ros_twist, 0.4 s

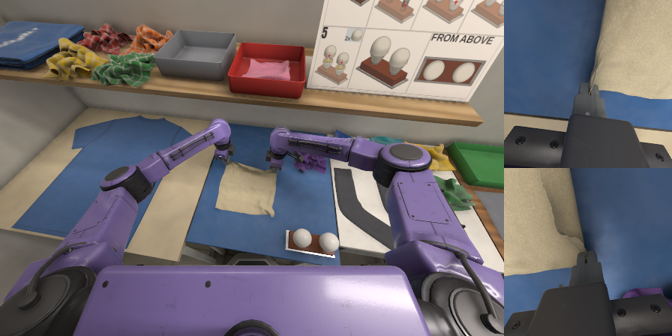R 534 -105 32, 0 0 -100, 98 -20 0, 2. L 579 122 32, 0 0 -100, -98 20 0, 2. Base. Head 0 57. Camera 120 0 695, 54 0 -84, 0 -100 0

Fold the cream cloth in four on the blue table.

right_twist: {linear: {x: -0.057, y: 0.010, z: 0.041}, angular: {x: 0.00, y: 0.00, z: 0.00}}
right_gripper: {position: 0.003}
left_twist: {linear: {x: -0.059, y: 0.010, z: 0.043}, angular: {x: 0.00, y: 0.00, z: 0.00}}
left_gripper: {position: 0.003}
cmd_vel: {linear: {x: 0.000, y: 0.000}, angular: {z: 0.000}}
head: {pan: 0.00, tilt: 0.00}
